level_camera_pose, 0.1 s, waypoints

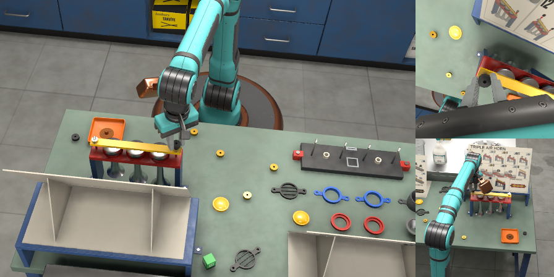R -28 1153 940, 0 100 0, -87 0 -50, 24. Camera 1374, 4 77 64, 100 -5 0
R493788485500600500413500450024

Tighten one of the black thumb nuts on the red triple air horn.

R493788485500600500400500495034
